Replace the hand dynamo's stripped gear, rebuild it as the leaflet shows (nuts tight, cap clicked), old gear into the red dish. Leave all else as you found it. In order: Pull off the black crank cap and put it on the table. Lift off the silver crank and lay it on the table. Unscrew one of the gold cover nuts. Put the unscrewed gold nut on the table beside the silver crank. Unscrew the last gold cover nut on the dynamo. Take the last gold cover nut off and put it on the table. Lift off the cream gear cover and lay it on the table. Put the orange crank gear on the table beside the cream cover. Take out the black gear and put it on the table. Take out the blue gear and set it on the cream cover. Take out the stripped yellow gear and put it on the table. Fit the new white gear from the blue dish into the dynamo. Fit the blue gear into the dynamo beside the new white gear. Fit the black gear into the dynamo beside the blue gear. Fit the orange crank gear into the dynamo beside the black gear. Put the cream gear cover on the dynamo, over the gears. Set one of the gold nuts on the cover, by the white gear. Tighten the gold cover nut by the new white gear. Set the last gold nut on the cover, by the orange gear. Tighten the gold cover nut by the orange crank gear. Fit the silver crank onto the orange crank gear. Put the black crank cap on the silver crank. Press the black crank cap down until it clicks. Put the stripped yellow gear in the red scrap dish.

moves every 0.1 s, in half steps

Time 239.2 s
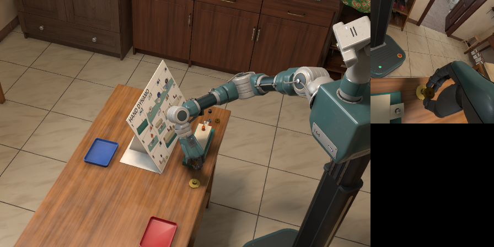C544 R531847548500600500564500423018t515530624i523564625m506562625r490542556l478542551e581789606

R505462580t501508498i500494499m500497499
R504470566t501507499i500495499m500498499
R503480541
R502490518t501507498
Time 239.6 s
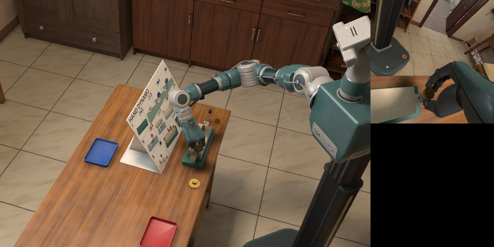C544 R532840562500600499564499423018t515530624i524563626m507562625r490543556l478542551e584782614

hold
hold
hold
R503500497
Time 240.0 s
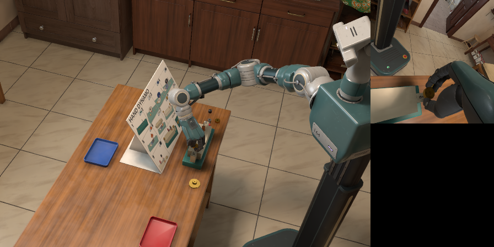C544 R531840563500600500564500423018t515530624i524563626m507563625r490543556l478542551e584781614

R503506497
R500510497
R500510497
R500510497
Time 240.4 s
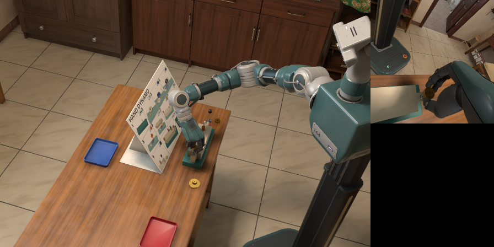C544 R531842562500600500564500423018t515530624i524563626m507563625r490543556l478542551e584782613

R501510499
R500510497
R501510496
R503510497
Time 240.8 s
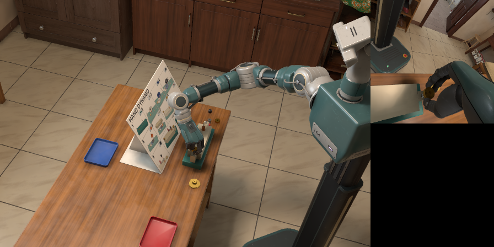C544 R531844562500600500564499423018t515530624i524563626m507563625r490543556l478542551e584784612

R503508500
R501508501t502507498
R501508499
R501508499
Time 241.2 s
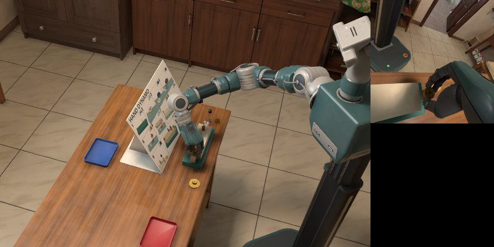C544 R531846562501600500564500423018t515530624i524563626m507562625r490543556l478542551e584785612

R501508499
R503508500
R504506498
R504504498
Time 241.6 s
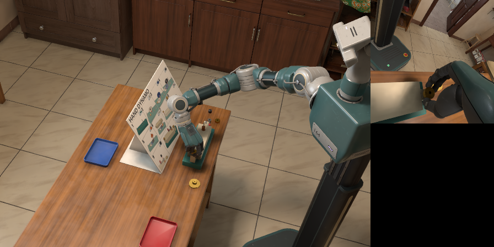C544 R530849562500600500564500423018t516530624i524563626m507563625r490543556l478542551e584785611

hold
R503498500
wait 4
R504498501
hold
Ri498494498
Rt502509498
Rt502510498i498493498m500497499
hold
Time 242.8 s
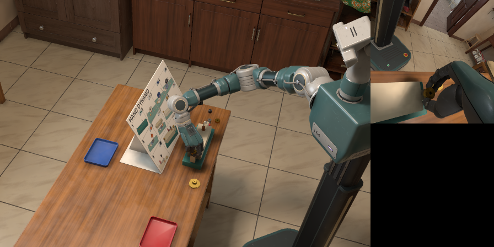C544 R531849562500600500564500423018t515530624i523563625m506563625r490543556l478542551e584785611

R504498498501502501500
R506498500500526503500
R504498501499570501500
R503500500499602501500t502509498i499494498
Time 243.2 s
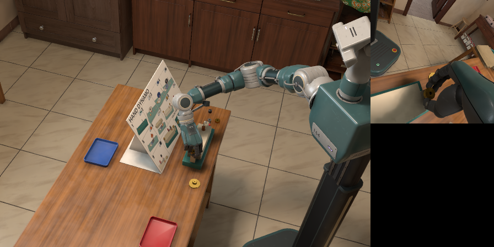C544 R531849562500600500545500411018t515530624i523563625m506563625r490543556l478542551e589784615

R503500500499614501500t503510498i499493498
R501500499499614501500m500496499
R503500497499612501500e578490531
R504500496499608501500t503510497e595544498
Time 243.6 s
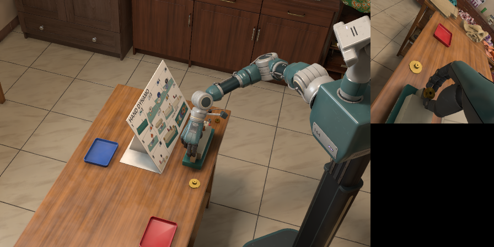C544 R531849563501600501458501409018t515530624i523563625m507563625r490543556l478542551e604780624

R504500496499606501500e605586466
R504500498499608501500e600602440
R504500498500612503500
R504500498501614501500
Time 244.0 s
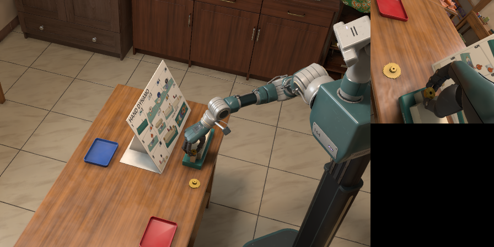C544 R531849563501600500406501465018t515531624i523563626m507563625r490543556l478542551e624799613

R504500498501616501500
R504500498500616500500
R504500498500618500500
R504502498500618500500e469552371
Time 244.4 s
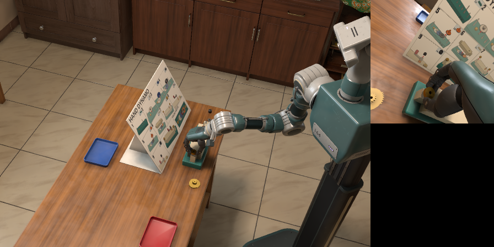C544 R531849563501600499407502536018t516531624i523564626m507563625r490543556l478542551e630819583

R506500497503616500500e443530409
R504500498503602500500e435514440
R504500498503562500500t500509498i499492497
R504498498
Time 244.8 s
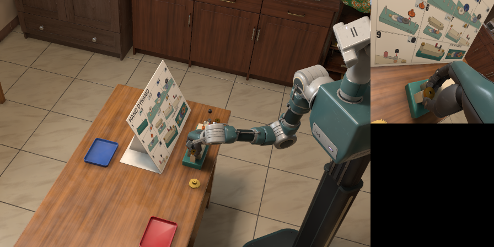C544 R531849563501600500451501587018t517530624i523564625m507562625r490543556l478542551e619823569

R504498498500502500500t500508498i499493498
Rt500509498
R503498500500500500500
hold
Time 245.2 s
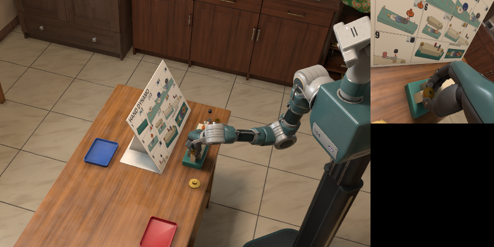C544 R531849563501600500452501587018t517530624i524564625m507562625r490543556l478542551e619823568

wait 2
R504500498500498500500t500507498i499494498m500498499
R504500498500488500500t500502500i500498500m500499500
R503500500500450500500t500499500i500501500m500501500
R503500500500410500500t500498500i500501500m500501500e541470609
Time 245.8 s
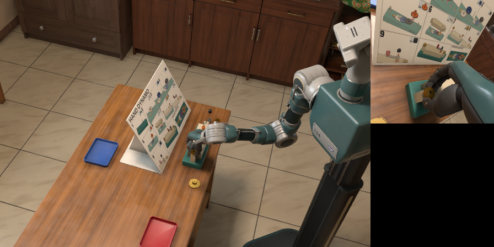C544 R531849563501600500440501580019t517529625i524565626m507563625r490543556l478542551e621822573

R503498500500388500500t500498500i500502500m500502500
R500498497499382499500t500498500i500502500m500503500
R500496494499382499500
R500496494499384501500e480386648
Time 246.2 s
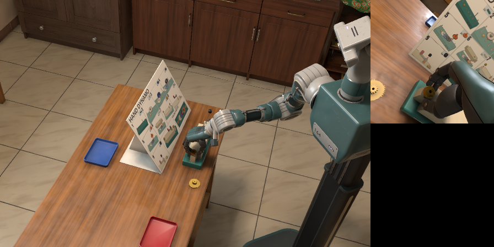C544 R532849563502600501401502512025t517527625i524568626m507566625r490543556l478542551e626809601

R500496494499388501500
R500496494497392500500e428358616
R500494494497402500500
R498494496497412500500e412378554
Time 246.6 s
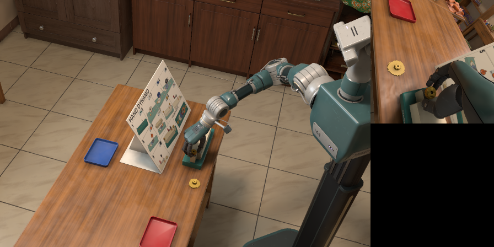C544 R532849563502600501415502447026t517527625i524568626m507567625r490543556l478542551e613782625

R499494499499418501500
R497496500499420501500e441460502
R497496500499418501500
R500496497499412499500t499499500m500501500r500498504l500499503
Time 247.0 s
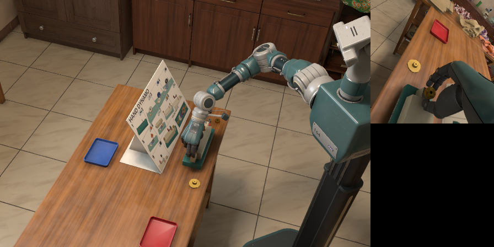C544 R531849563501600501467501406025t517527625i524568626m507566625r490543556l478542551e600772627

R501494496499400499500r500499504
R503496497500390500500r500497504l501498506
R503498497500386500500t499500500r500499505l500499503
R503498500501400499500r500499505l500500503
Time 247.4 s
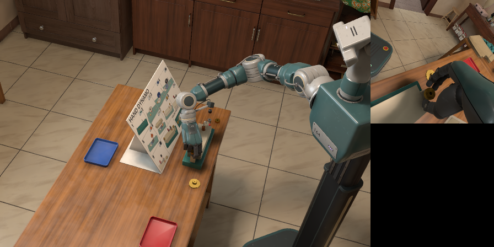C544 R531849562500600500541500409027t516526625i524568626m507567625r490540561l478540556e588780617

R501496499501440499500r500500504l500500502
R503498500
Rr500500502
Rl501500501
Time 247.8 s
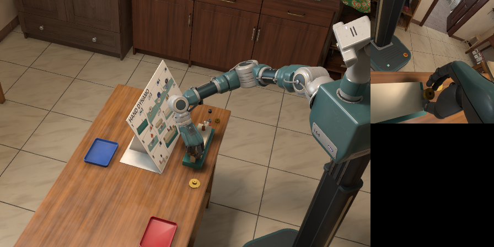C544 R531848562500600500564500423027t515526625i524568626m507567625r490540565l478540558e583782613

hold
hold
R503500497l500499501
R503500497
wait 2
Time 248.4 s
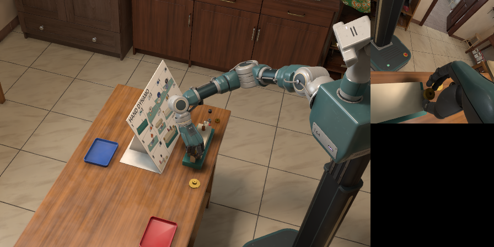C544 R531849562500600500564500423027t515526625i524568626m507567625r490540566l479539559e583782613

Rt500502500i500497500m500499500
R501500499500502500500t500506500i500493500m500495500
hold
R501498499500510500500t500501500m500495500
R503498500500548503500t500504499i499497499m500499499r500500499
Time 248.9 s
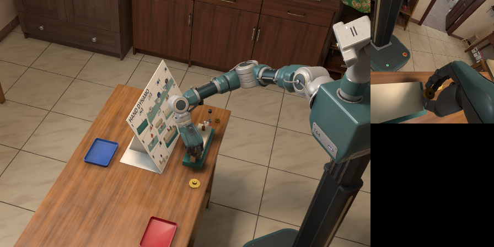C544 R531849562500600500562500422020t516529625i524563626m507564626r490540566l479539559e583782613

R503500500500588503500t500509497i499495498m499498498r500500497l500501498
R501498501499608501500t501513496i499494497m499498498l501500497
R501498499499610501500i499494498m500497499r500500497l501501497
R500498497499602501500i498493498m500495499r500500497l501501498
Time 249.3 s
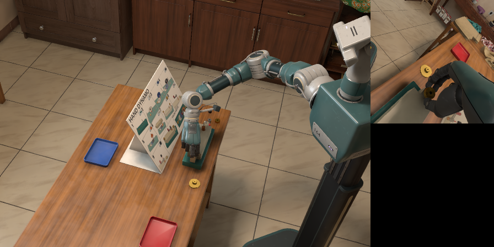C544 R531849563501600501505501400018t514531624i524563625m506564625r490540564l479539557e596775624

R500496497499590501500i498492498r500500497l501500498
R501498496499582501500r500500497l500500498e542486520
R503498494499580501500e571550497
R503498494499580501500t503512497i499493498m500497498r500500497l500500498e590594477
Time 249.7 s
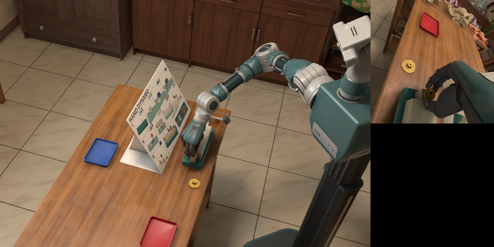C544 R531849563501600500438501421017t514529624i524562625m506562625r491540560l479540554e606774628

R503498497500588503500
R503498497500598503500m500497499r499501498l500501498
R503498497500608500500
R503498497500612500500
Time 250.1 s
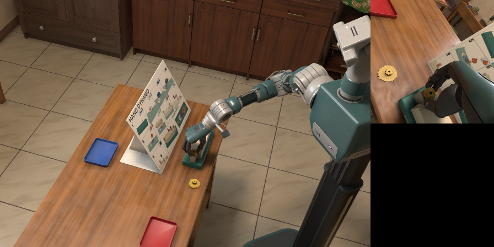C544 R531849563501600500403501478017t514531624i524562626m506563625r490541558l479541552e624799614

R501500499500616500500t504511497m500495498r500501499l500501499
R503500497501616501500
R503498497501616499500
R503498497501616499500t502511497m500497499r500501499e452554360
